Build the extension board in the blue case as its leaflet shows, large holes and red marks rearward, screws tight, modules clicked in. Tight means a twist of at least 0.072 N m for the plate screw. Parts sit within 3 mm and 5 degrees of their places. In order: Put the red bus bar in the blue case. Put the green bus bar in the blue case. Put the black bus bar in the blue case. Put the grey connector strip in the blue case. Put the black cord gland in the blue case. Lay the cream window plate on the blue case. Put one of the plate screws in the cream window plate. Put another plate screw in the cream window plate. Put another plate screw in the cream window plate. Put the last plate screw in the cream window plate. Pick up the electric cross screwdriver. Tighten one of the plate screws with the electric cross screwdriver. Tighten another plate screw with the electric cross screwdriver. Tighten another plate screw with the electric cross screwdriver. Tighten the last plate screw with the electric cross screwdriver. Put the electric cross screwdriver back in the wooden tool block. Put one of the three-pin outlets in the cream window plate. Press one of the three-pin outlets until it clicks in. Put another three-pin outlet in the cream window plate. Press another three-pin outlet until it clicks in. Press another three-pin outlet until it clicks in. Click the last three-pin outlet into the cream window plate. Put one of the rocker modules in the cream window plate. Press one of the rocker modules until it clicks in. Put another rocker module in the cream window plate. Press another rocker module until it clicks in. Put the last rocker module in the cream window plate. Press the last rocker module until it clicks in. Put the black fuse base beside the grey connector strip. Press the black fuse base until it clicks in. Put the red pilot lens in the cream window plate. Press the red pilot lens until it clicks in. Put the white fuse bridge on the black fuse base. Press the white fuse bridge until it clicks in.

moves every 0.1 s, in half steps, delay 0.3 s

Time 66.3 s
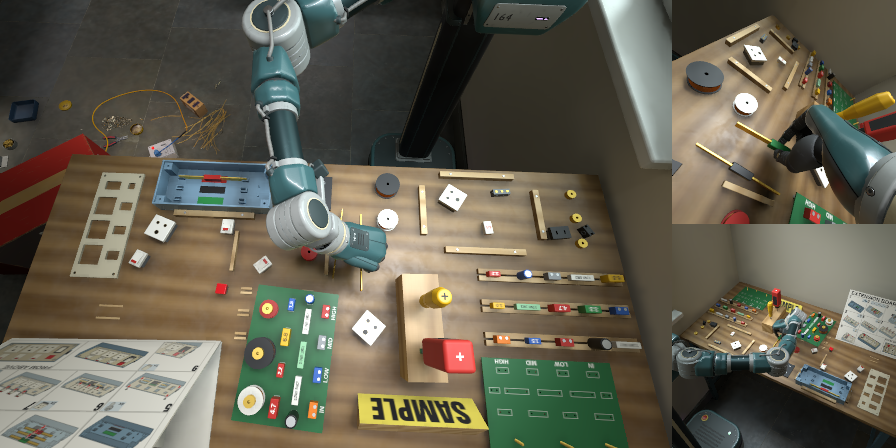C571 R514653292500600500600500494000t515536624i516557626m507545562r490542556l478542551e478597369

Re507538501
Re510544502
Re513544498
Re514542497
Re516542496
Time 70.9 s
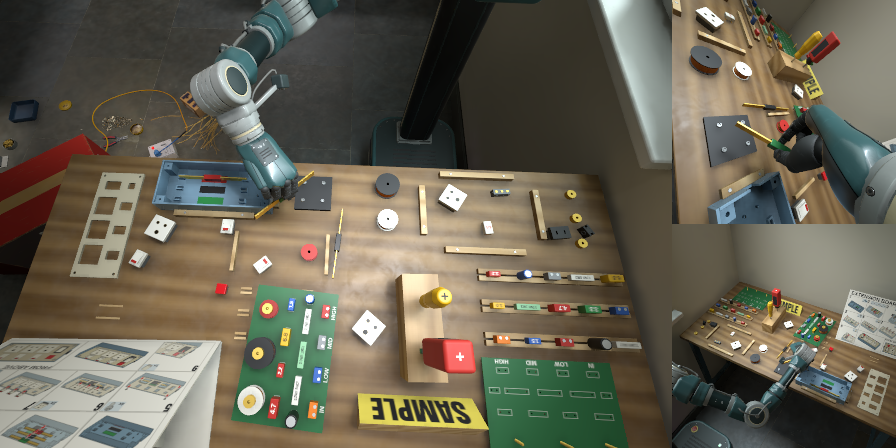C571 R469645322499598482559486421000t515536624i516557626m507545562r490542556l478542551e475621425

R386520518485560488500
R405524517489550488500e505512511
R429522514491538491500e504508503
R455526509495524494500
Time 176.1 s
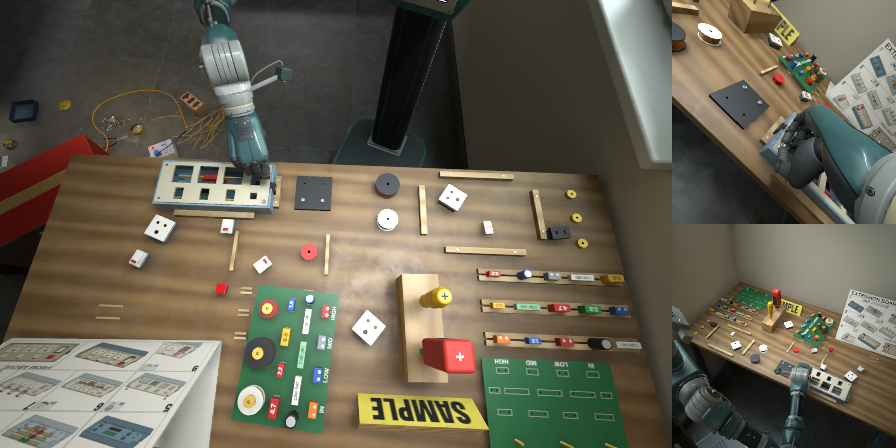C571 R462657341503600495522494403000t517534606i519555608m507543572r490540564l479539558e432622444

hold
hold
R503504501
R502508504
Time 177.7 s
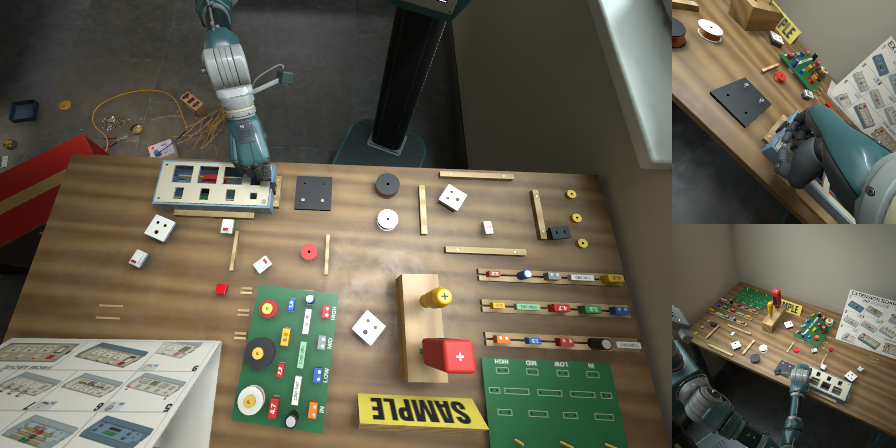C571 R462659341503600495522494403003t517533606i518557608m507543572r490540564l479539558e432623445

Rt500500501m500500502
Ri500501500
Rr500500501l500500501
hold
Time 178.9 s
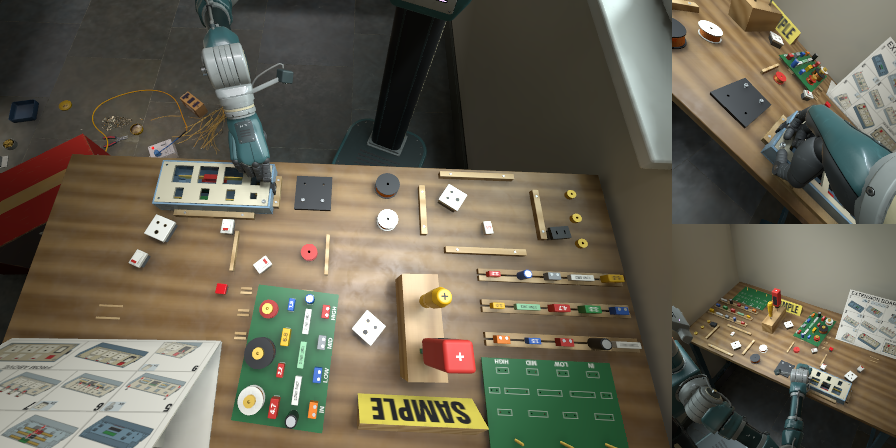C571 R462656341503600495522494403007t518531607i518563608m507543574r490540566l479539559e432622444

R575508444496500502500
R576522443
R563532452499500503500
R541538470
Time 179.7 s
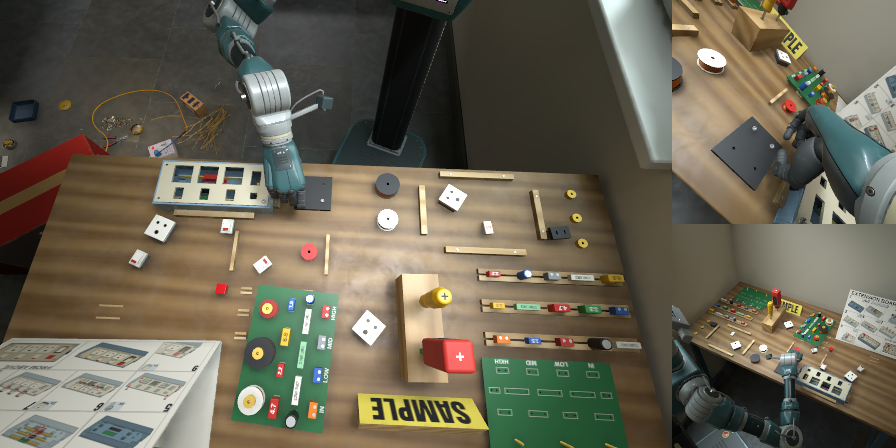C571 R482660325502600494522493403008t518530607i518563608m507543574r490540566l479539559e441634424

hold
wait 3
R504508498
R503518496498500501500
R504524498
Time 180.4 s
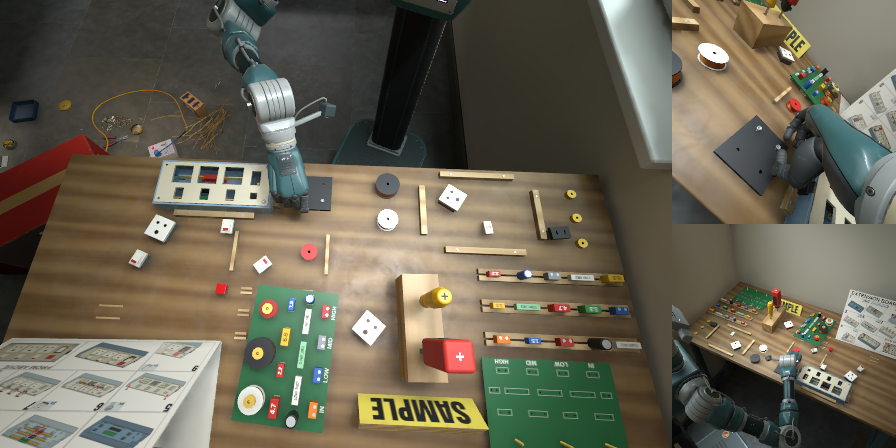C571 R482662325502600493522493403008t518530607i518563608m507543574r490540566l479539559e441634424

R503520501
R503512501
hold
hold
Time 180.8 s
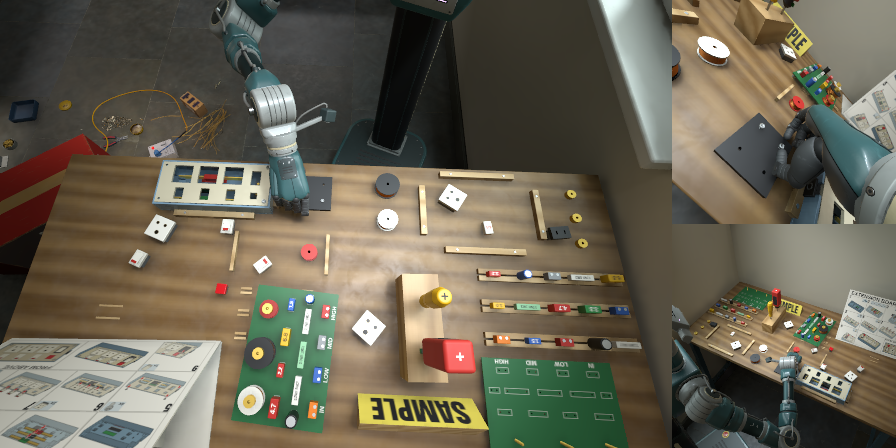C571 R482666324502600492522492403008t518530607i518563608m507543574r490540566l479539559e442636425

Rt499503500i500497499
Rt500505500i501495499
Ri501495500
Ri500495500
Ri500495501
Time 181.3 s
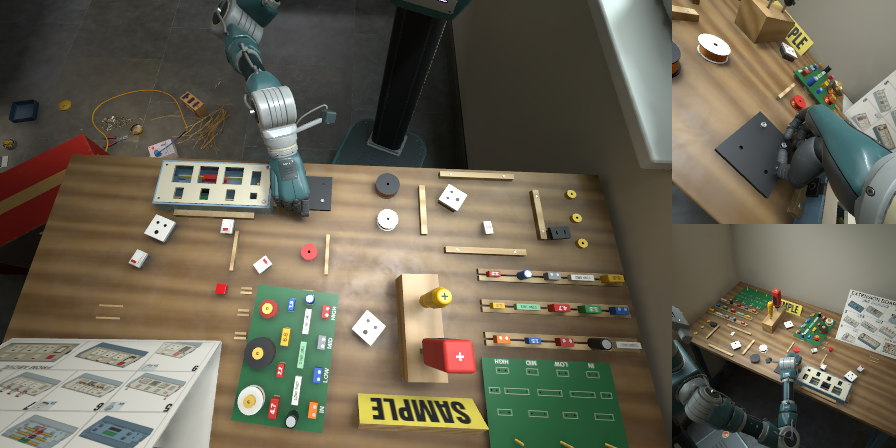C571 R482667324502600492522492403004t517533606i518561608m507543574r490540566l479539559e442636425

Rt500501501i500495500
Rt500497500i500500499
Rm500500499r500500499l500500499
Rm500500498
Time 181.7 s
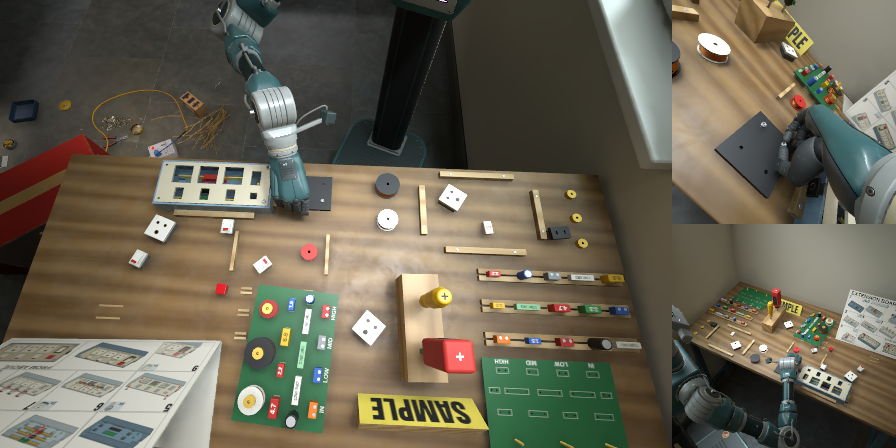C571 R482667324502600492522492403000t518535606i518556608m507543574r490540566l479539559e442636425

Rt500500501i500498500r500501498
Ri500498500l500500499
hold
hold
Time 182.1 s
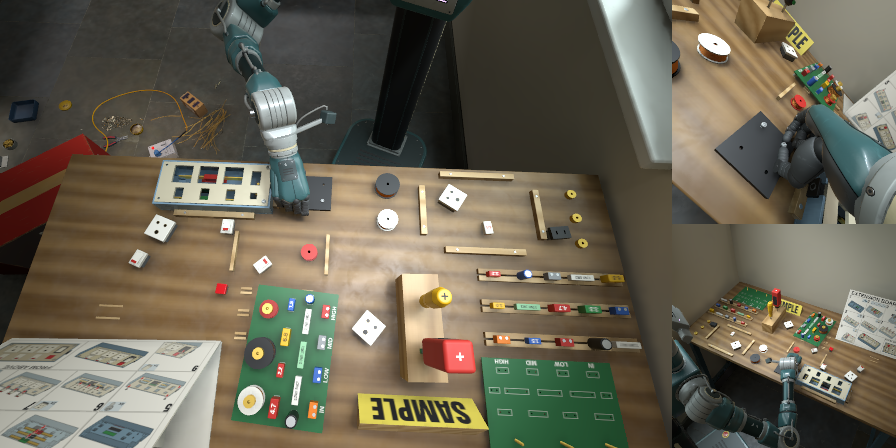C571 R482667324502600492522492403001t517534605i519556608m507543572r490540564l479539559e442636425

R503492501
R503482501
R502470499t500501500
R502462499
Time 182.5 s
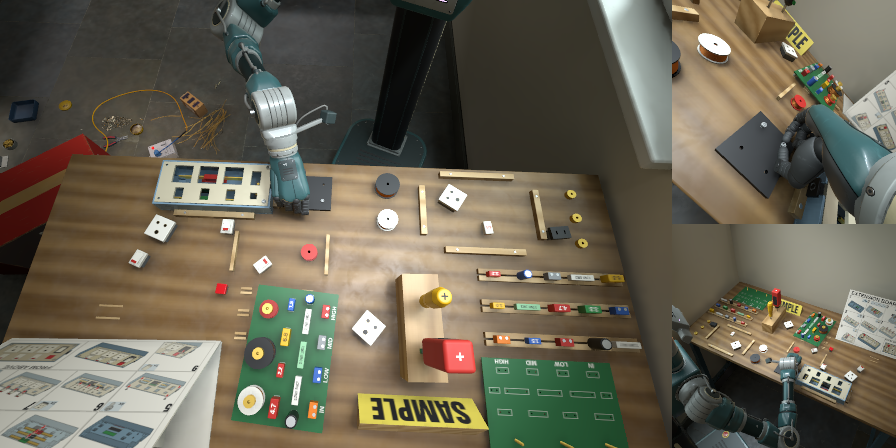C571 R482666324502600492522492403000t517534606i519556608m507543572r490541564l478539558e442636425

R503446501
R498436501
R480446501500502500500t500501499
R457466500500506500500
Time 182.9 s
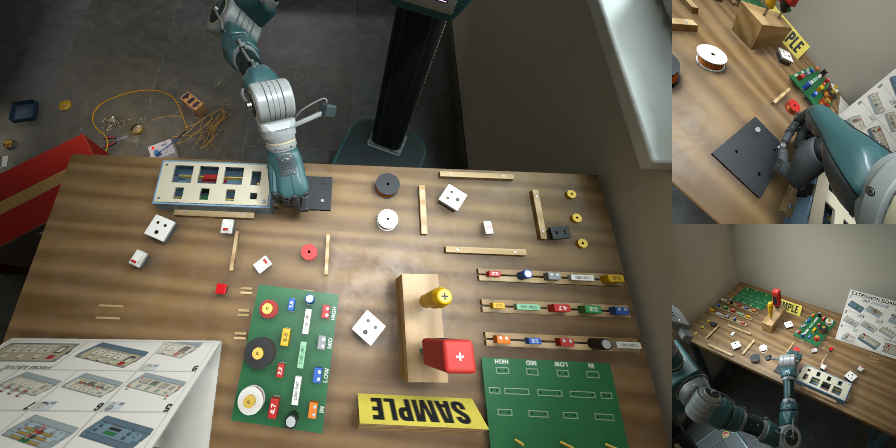C571 R482657324502600492522492403000t517534606i519556608m507543572r490541564l478539558e441633423

R428484499500512500500
R405494499502514499500
R387498499502516499500
R380498499500516500500
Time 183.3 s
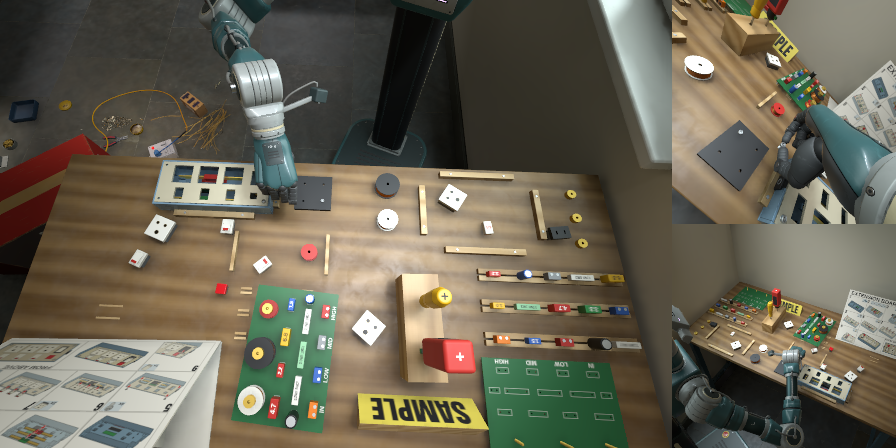C571 R470651324501600492516492402000t517535606i519556608m507543572r490541564l478539558e438629424

R378498500499518503500
R377498500499518503500
R376500499501518502500
R377500498500518500500
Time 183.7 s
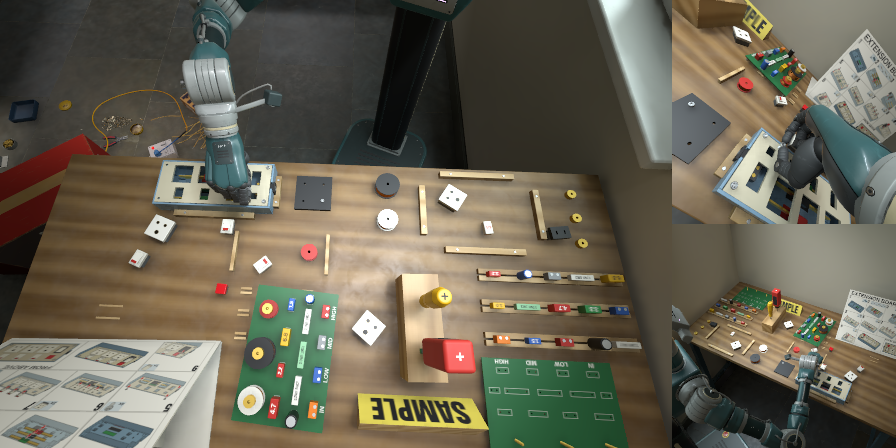C571 R448651323501600493506493400000t517535606i519556608m507543572r490541564l478539558e434625430

R378500500500518500500i500499500
R383498499498518501500
R399498500499516503500
R422502502501512502500
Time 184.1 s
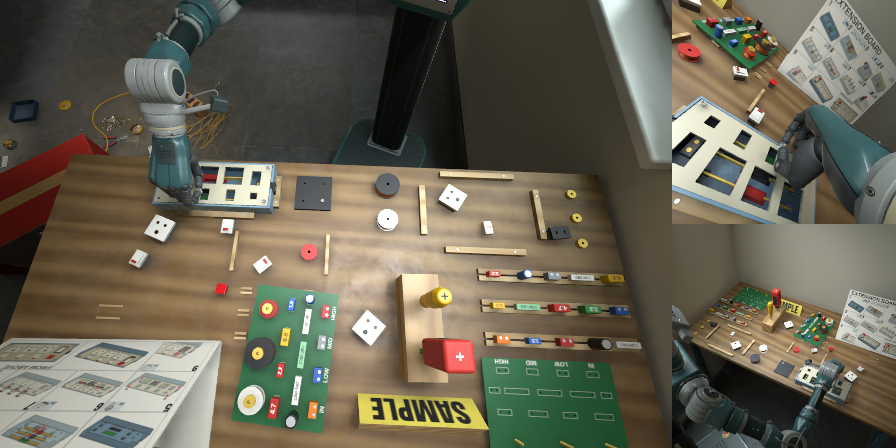C571 R418651323500600493491493401000t517535606i519556608m507543572r490541564l478539558e432621430

R451508501501508502500
R475514499
R493512499
hold
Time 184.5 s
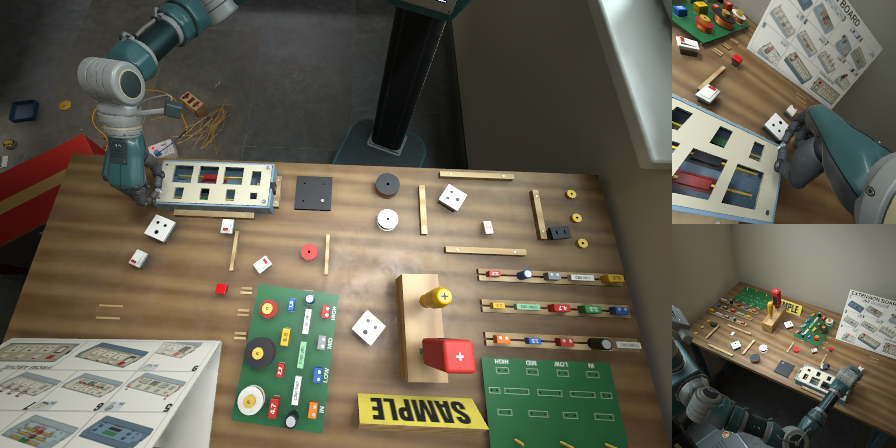C571 R403652323499600493484493402000t517535606i519556608m507543572r490541564l478539558e432619427

hold
hold
hold
hold
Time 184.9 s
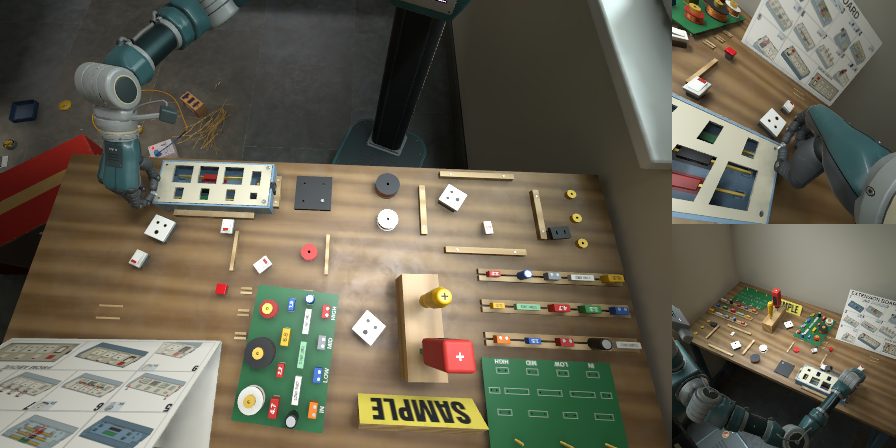C571 R402653323499600493483493402000t517535606i519556608m507543572r490541564l478539558e433620426

hold
R504502503495502496500
R503504505492500493500
R503506505489500492500e498504514
R502508504489500492500
R503508501493500495500
R500506500
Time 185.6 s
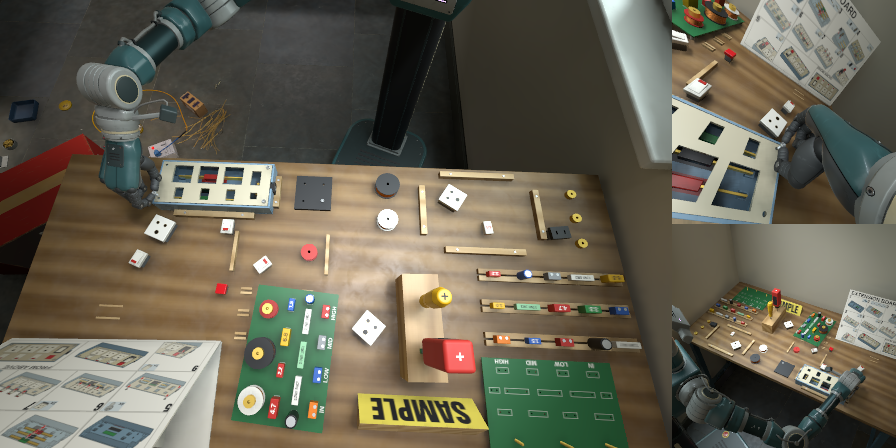C571 R403654323502599489483490402000t517535606i519556608m507543572r490541564l478539558e433621428

R501504497
R501504497
R502504499
hold
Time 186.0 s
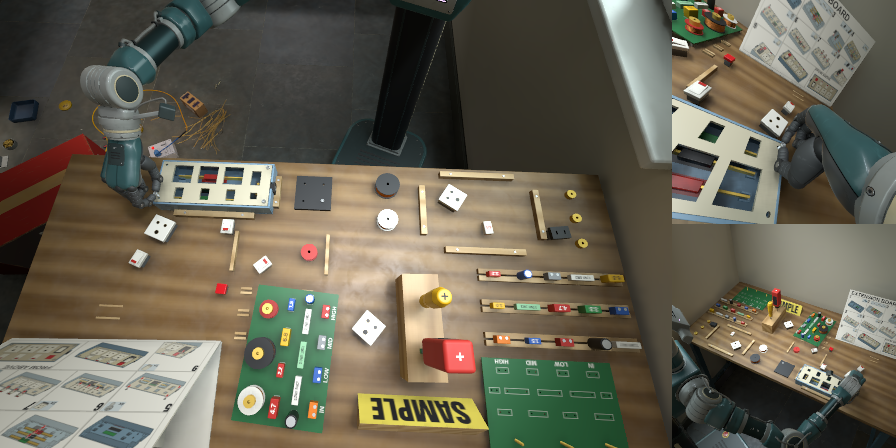C571 R402656323505599485483486403000t517535606i519556608m507543572r490541564l478539558e433621429

R505500502
hold
hold
hold
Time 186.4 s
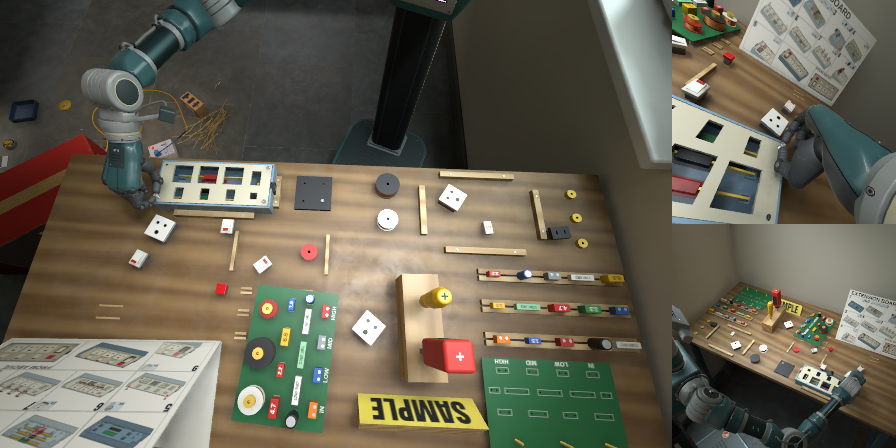C571 R402657322505599485483486403000t517535606i519556608m507543572r490541564l478539558e433622429

R501504502
R501508502
R503506501
Ri500498499
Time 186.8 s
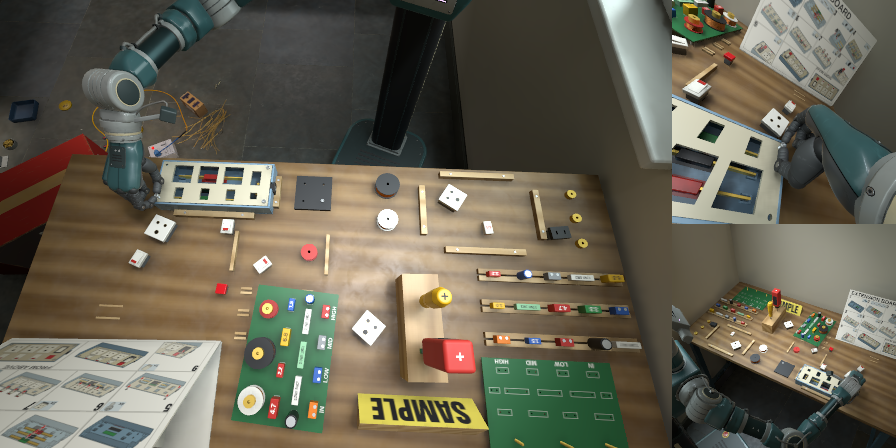C571 R402657322505599485483486403000t517535606i519556608m507543572r490541564l478539558e433622429

hold
hold
Ri500499500
Ri500501500
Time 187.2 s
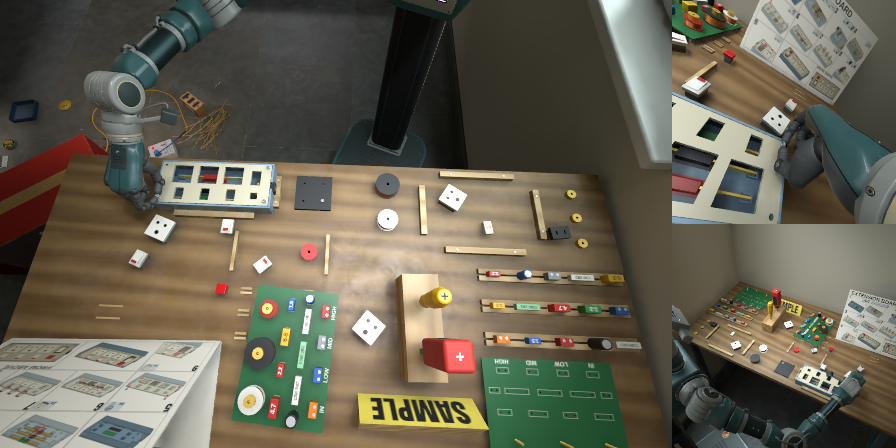C571 R402658322505599485482486403000t517535606i519555608m507543572r490541564l478539558e433622429

Rt500499500
Rt500496500i499506500
Rt500495501i499508500m500500501r500500501l500500501
Rt500497501m500500502r500500502
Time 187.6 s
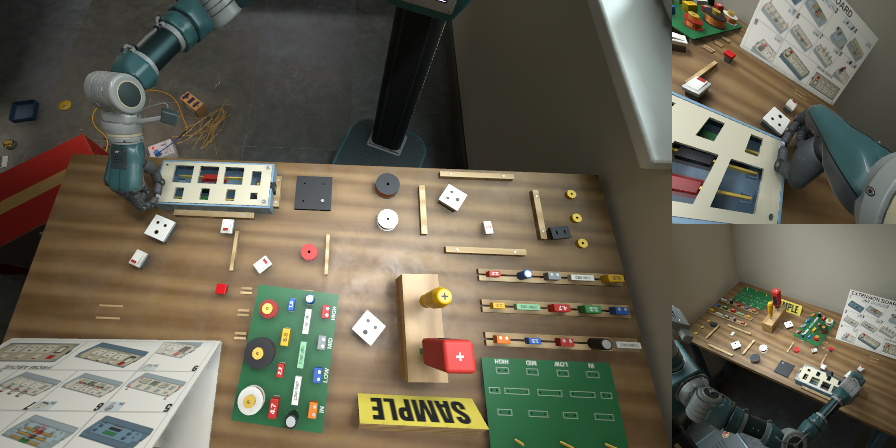C571 R402658322505599485483486402000t517535605i519556608m507543572r490541564l478539558e433622429

hold
hold
R503500501
Rt500499500
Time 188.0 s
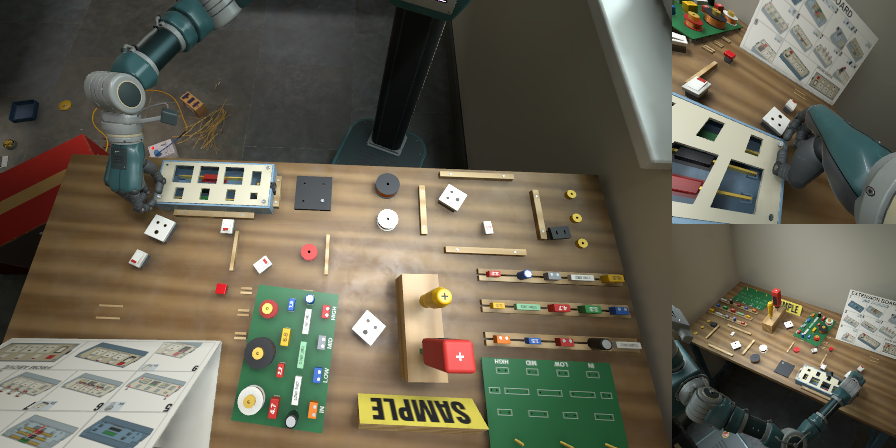C571 R402658322505599485483486403007t517531606i518563608m507543573r490541565l478539559e433622429

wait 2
Rt500499501
R503498501
R503490501
R504482503501496502500t500499501
R505482502502488504500r500499500
R507492501505480506500l501500501
R508498498506474508500
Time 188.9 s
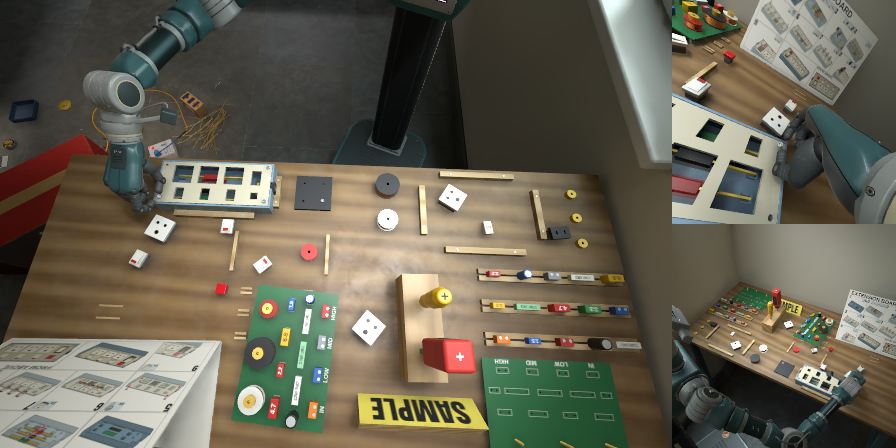C571 R402656322505599486485487402008t517530607i518564608m507543574r490541566l478539559e433622429

R508498498506470508500t500501500
R509500500505474506500
R509504500505480504500
R505510502
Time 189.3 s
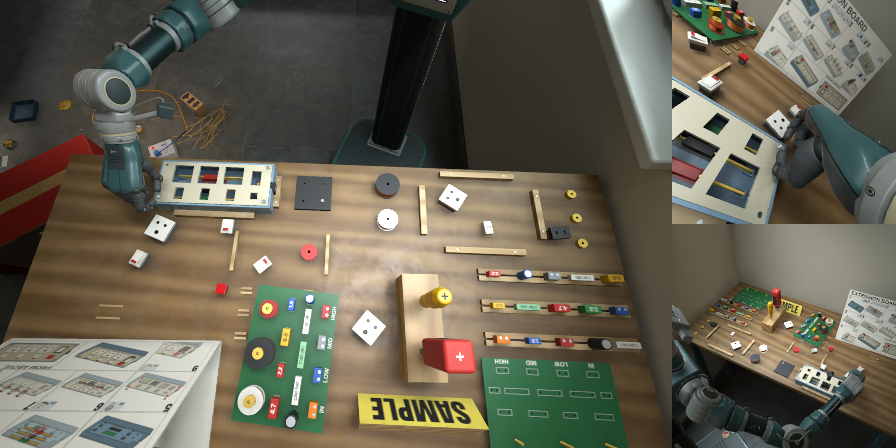C571 R403656322502599490501490401008t517530607i518564608m507543574r490540566l479539560e433620425

R503514501
hold
R503502501
Rt500502500i500497500
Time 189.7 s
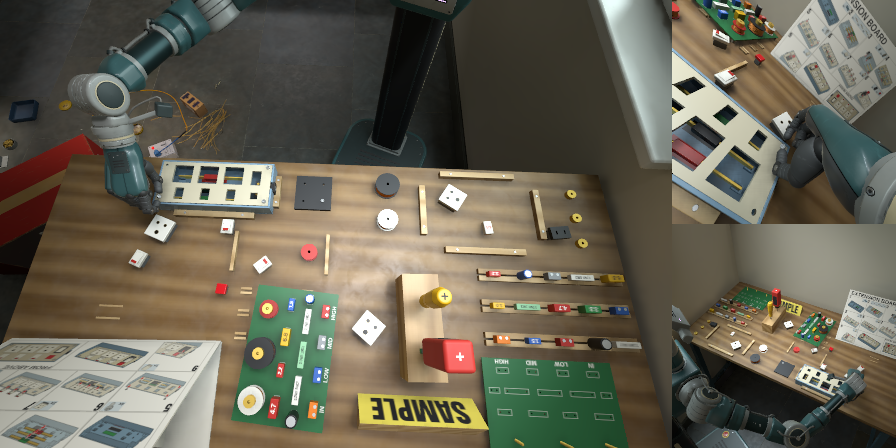C571 R404658322501600492511492401007t518531607i518564608m507543574r490540566l479539560e434620422

Rt500504500i500495500
hold
Ri501495500
Ri501495500
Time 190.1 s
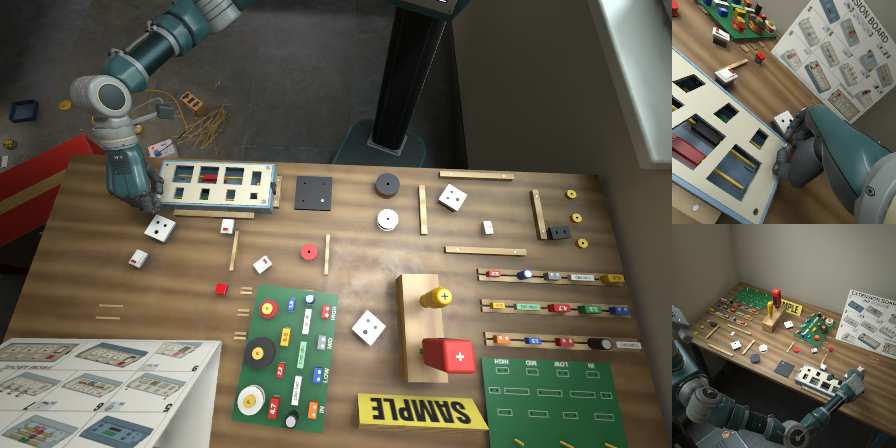C571 R404658322501600492510492401004t517533606i518561608m507543574r490540566l479539560e434620422

Rt500501500i501495500
Rt500498500i500499499
Rt501499500m500500498r500501498l500500498
Rt501501500i500498499m500500497
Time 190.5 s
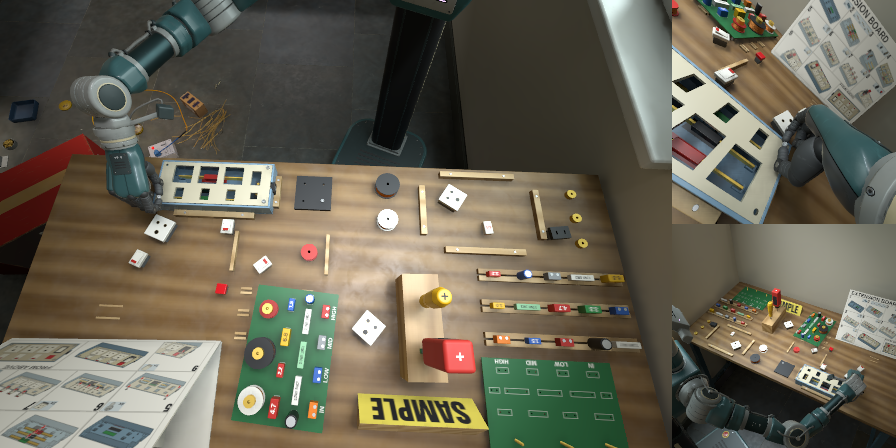C571 R404658322501600492510492401000t517535606i519556608m507543574r490540566l479539560e434620422

Rr500500497l500500497
Rm500500498r500500498
Rt500501500m500500498r500500498
hold
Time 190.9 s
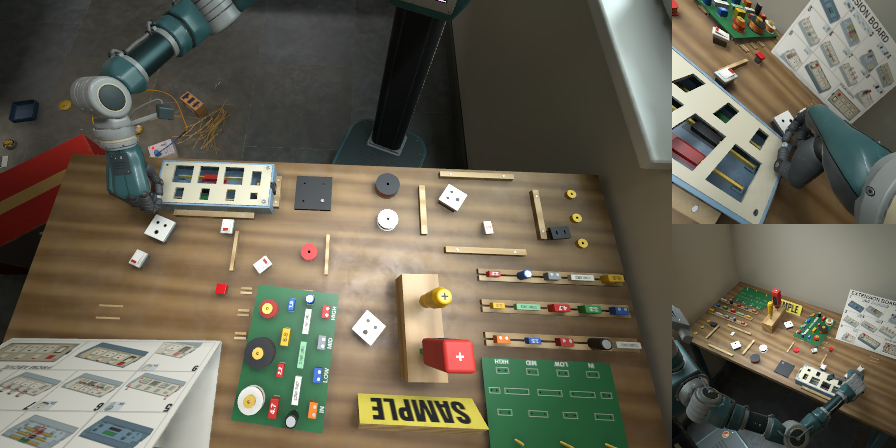C571 R404658322501600492510492401000t518535606i519556608m507543571r490540563l479539557e434620422

Rl500501499
R501498502
R498496501
R496496500
R496498500
R498498501
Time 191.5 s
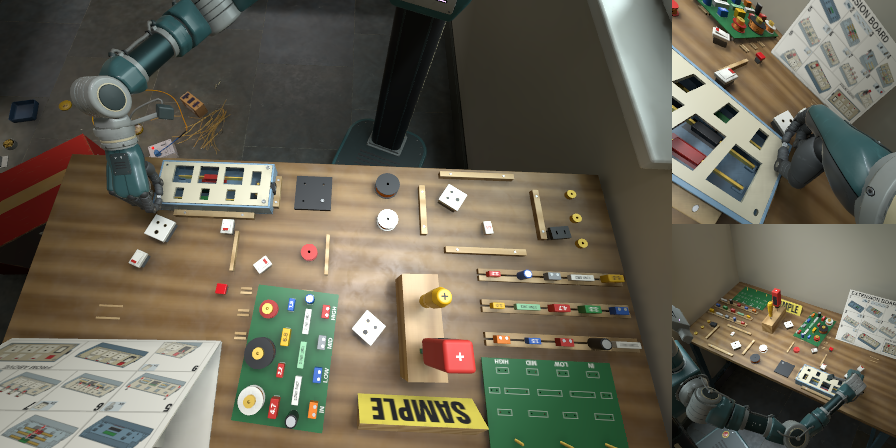C571 R404658322501600492510492401000t518535606i519556608m507543569r490541562l479540556e434620422

hold
R504498500
R505500502
R505502502
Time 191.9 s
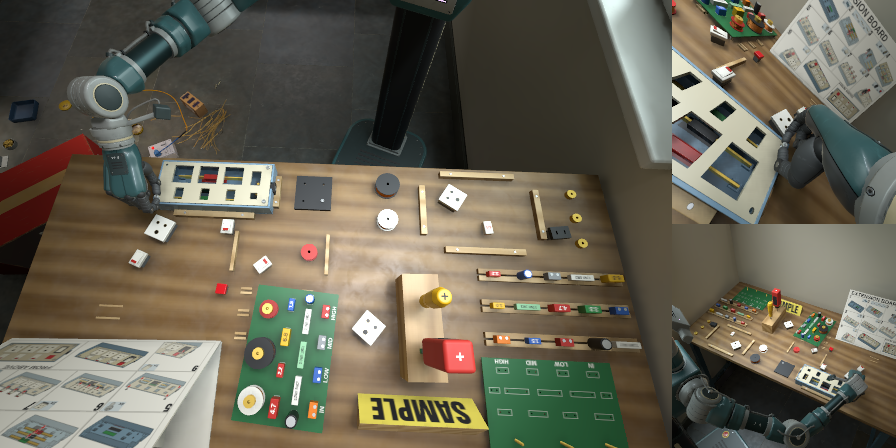C571 R402658322501600492510492401000t517535606i519555608m507543569r490541562l479540556e434620422

R504502503
hold
hold
Ri500499500
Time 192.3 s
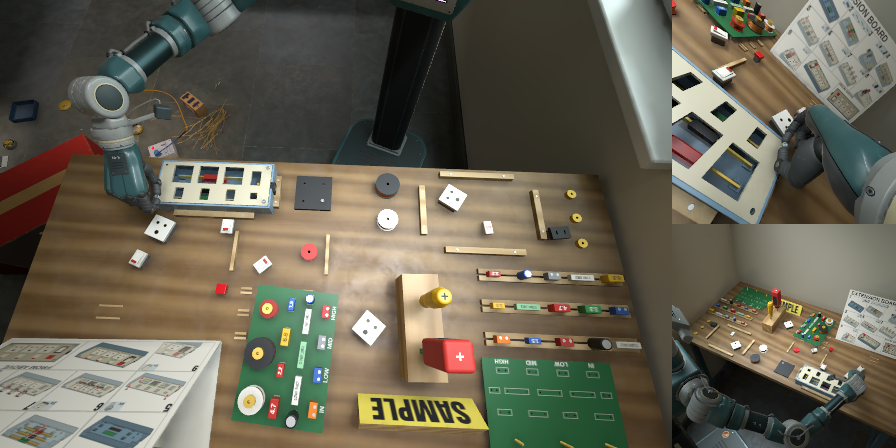C571 R403658322501600492510492401000t517535606i519556608m507543569r490541562l479540556e434620422

Rt500499500i500501500
Rt500498500i500502500
Rt500497501i500502500
Rt500496501i499503500
Rt500494502i499507500m500500501r500500501l500500501
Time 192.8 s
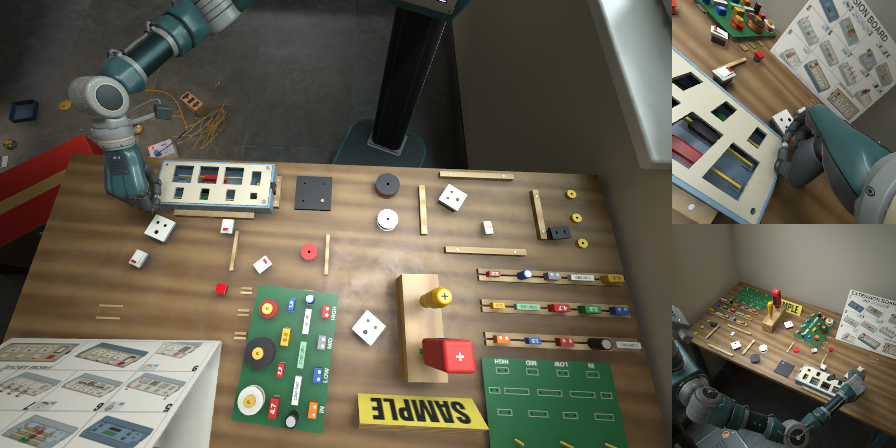C571 R403658322501600492510492401000t517535606i519556608m507543569r490541562l479540556e434620422

Rt500493502i499507500m500500502r500500502l500500502
Ri499504500
R504502503t500495501i500501500m499500503r500500502
Rt500496501m499500503r500500502l500500501
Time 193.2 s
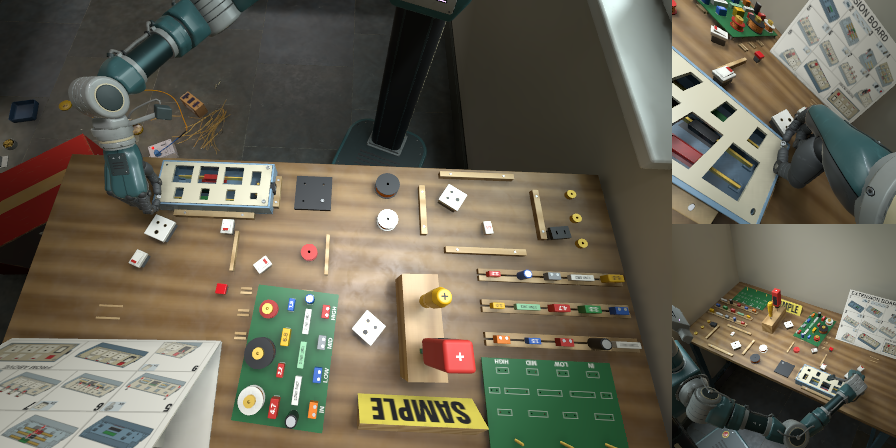C571 R403658322501600492510492401006t517532605i518561608m507543570r490541562l478540556e434620422

Rt501496502
hold
Rr500500501l500499501
hold
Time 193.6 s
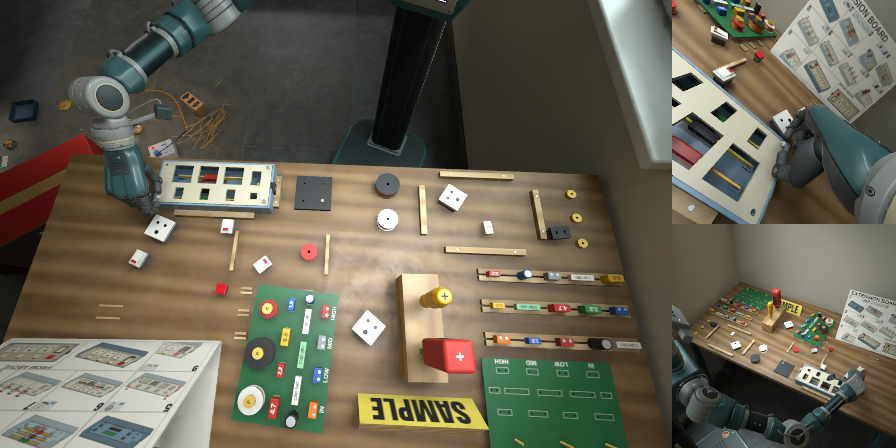C571 R403658322501600492510492401011t517528606i518564608m506543574r490540565l478540558e434620422

R503502501t501498501
R503492501l501500501
R504482503501502502500
R504480503500510500500t500500501
R504488503500520500500t500504500
R505498502500526500500t499504500
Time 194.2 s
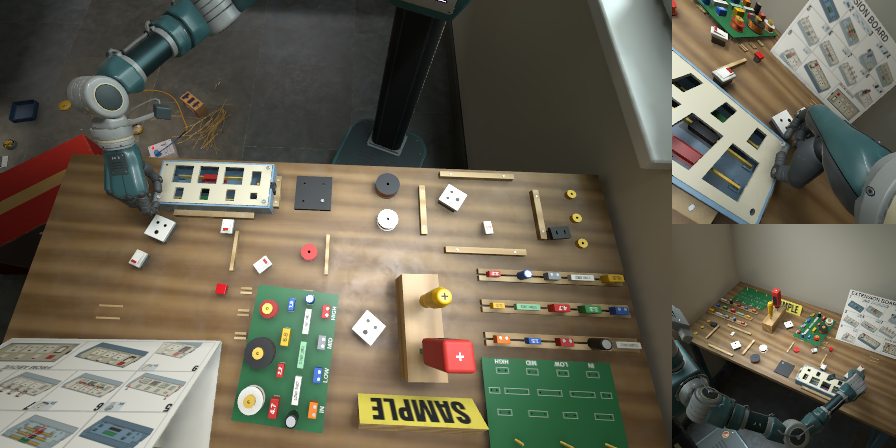C571 R403657322501600493510493401012t518526607i518564608m506543574r490540566l479539560e434620422

R505504502499526503500
R504510500498516501500
R503516501500506500500
R503512501
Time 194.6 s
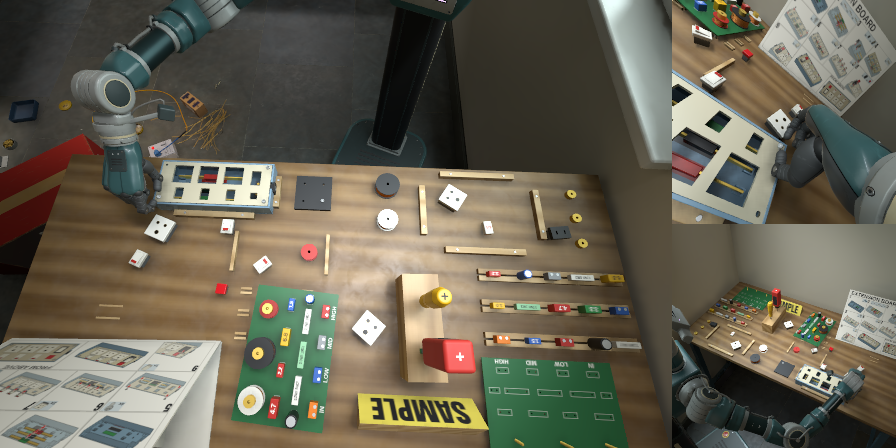C571 R403657322499600493492493401008t517530607i518564608m506543574r490540566l479539560e433620425

hold
hold
Rt501501500i500497500
Rt501503500i501495500
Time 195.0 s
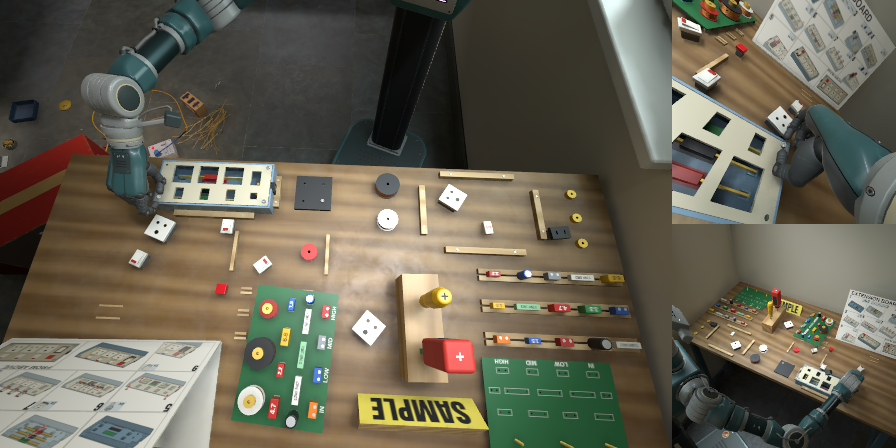C571 R403658322499600493491493401008t517531606i518564608m506543574r490540566l479539560e433621426

hold
Rt500503501i500495500
Ri500495500
Rt500502501i500495500
Rt500502500i501495500
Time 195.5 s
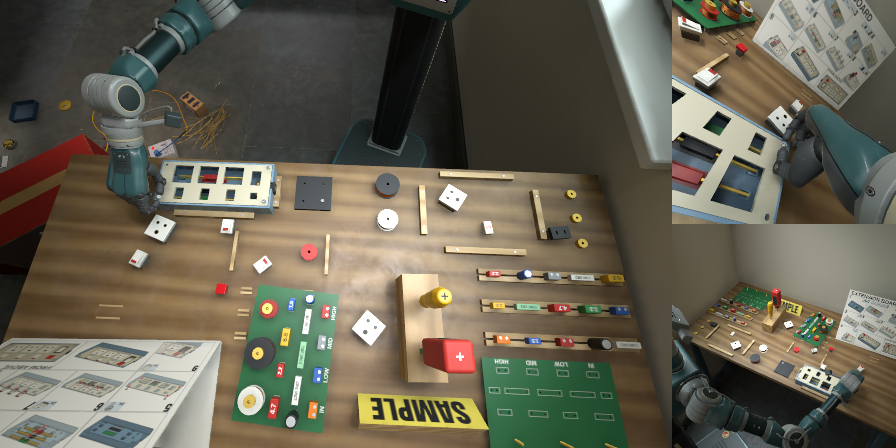C571 R403658322499600493491493401002t518534606i519559608m506543574r490540566l479539560e433621425

Rt500499500i500499499
Rt500500499i500499498m500500498r500500498l500500498
Rr500500497
Rt500501500i500497499m500500497l500500497
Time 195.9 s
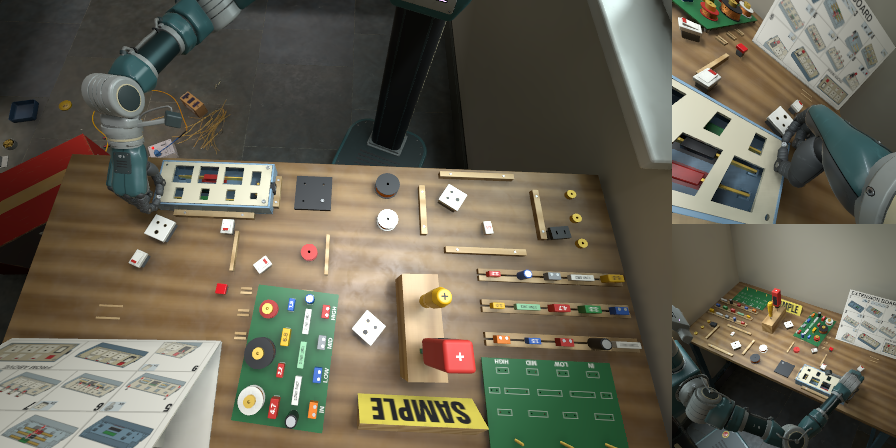C571 R403658322499600493491493401000t517535606i519556609m506543574r490540566l479539560e433621425

Rr499500497
Rm500501498l500500498
hold
R501500502
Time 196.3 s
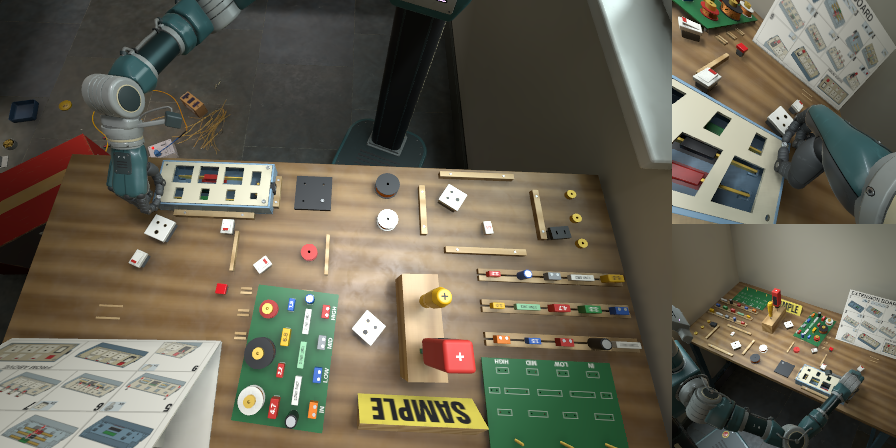C571 R403659322499600493491493401000t517535605i519555608m506543571r491540563l479540557e433621425

R499498503
R496496502
R495496503
hold
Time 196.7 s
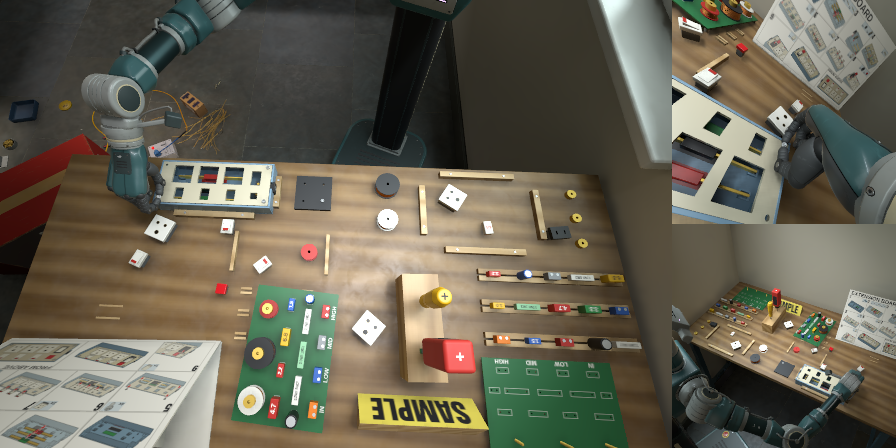C571 R403658322499600493491493401000t517535606i519555608m506544570r490540562l478540556e433621425

R500498500
R502494499
R503488501
R504482503t501502499m500500499r500501500
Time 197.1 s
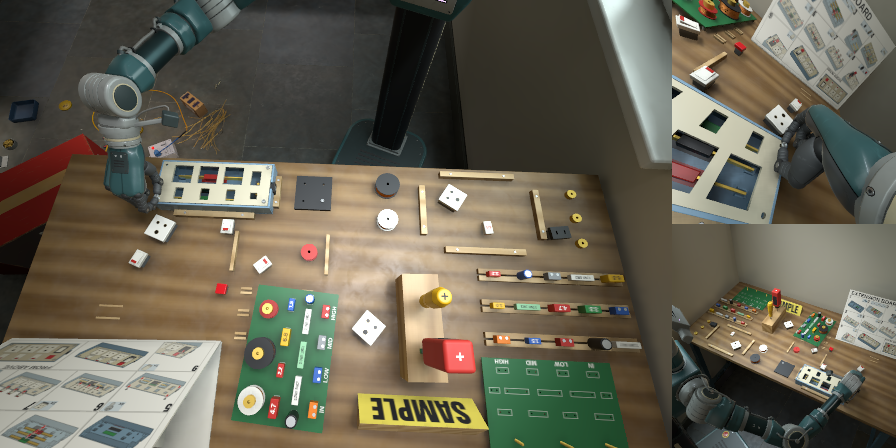C571 R402658322499600493491493401000t517534606i519555608m506544570r490540562l478540556e433621425

R505476502
R507476501
hold
hold
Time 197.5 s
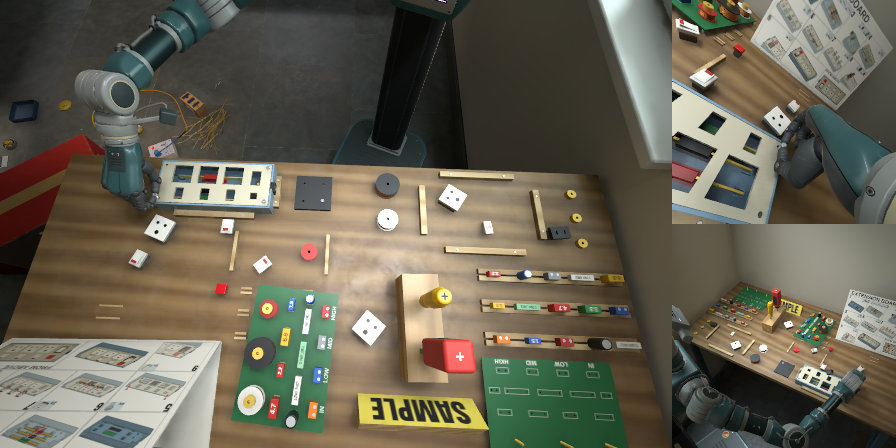C571 R402655322499600493491493401000t518534606i519555608m506544569r490541562l478540556e433620425

hold
R503498501
Ri500499500m500500501
hold
Rr500500501l500500501
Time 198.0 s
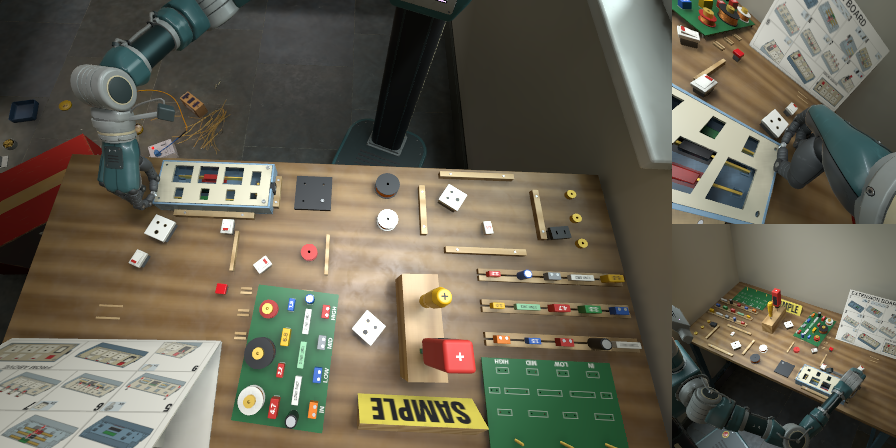C571 R402654322499600493491493401000t518534606i519555608m506544569r490541562l478540556e433619425

Rt500501499
Rm500500501
hold
R501502502501500493500t500501500
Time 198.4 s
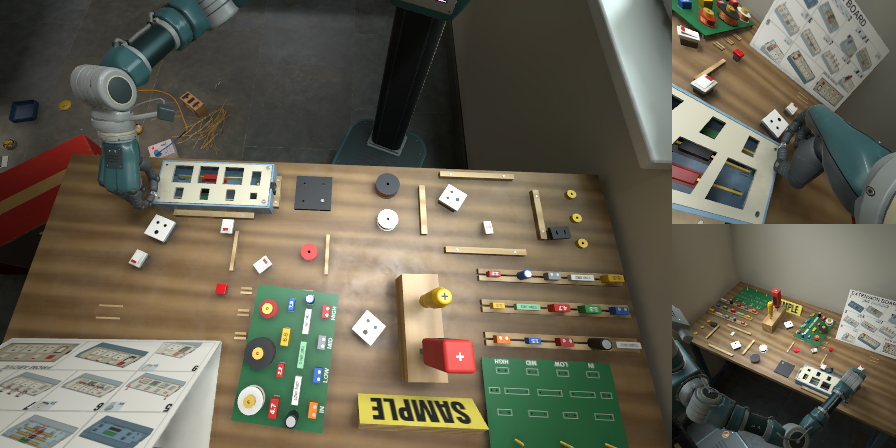C571 R402654322499600493491493401000t518535606i519555608m506544570r490541562l478540556e433619425

R502506504502500486500r500500501
R502508504502500481500m500500501
R504508503500500482500
R503506501
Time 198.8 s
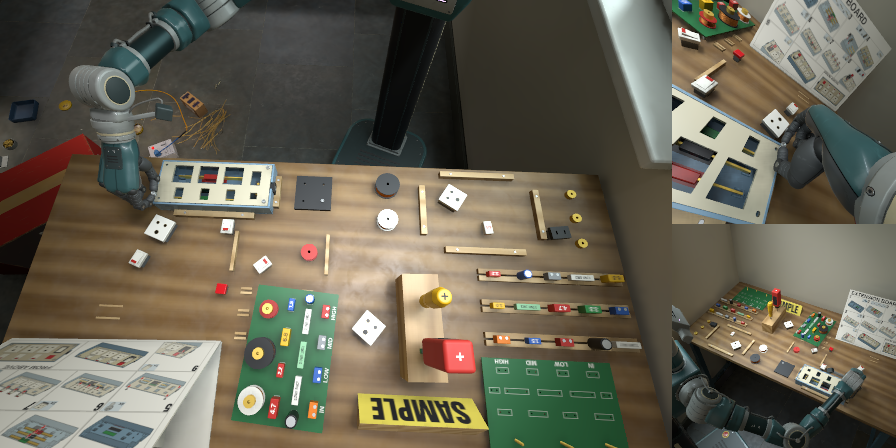C571 R402655322506600494491494401000t518534606i519555608m506544570r490541563l478540557e433619424

R502506499500500496500l501500501
R501504497
R499504498
R503504501
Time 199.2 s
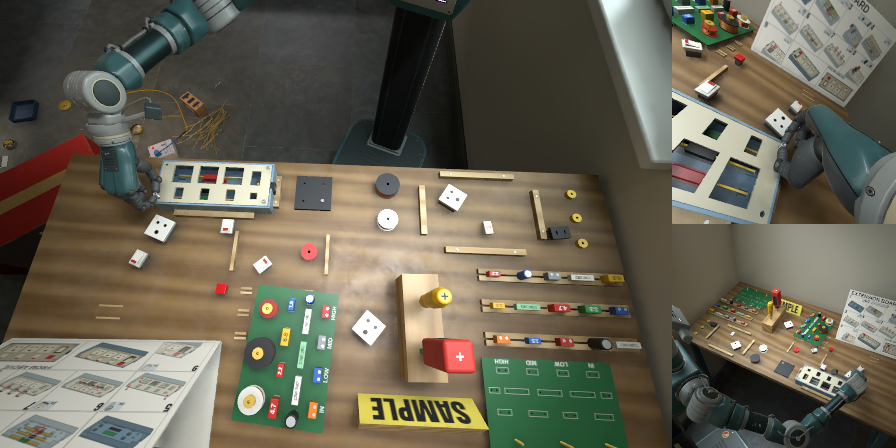C571 R403656322513599493490495401000t518534606i519555608m506544571r490541563l479540557e434620422

hold
R504500503
hold
hold
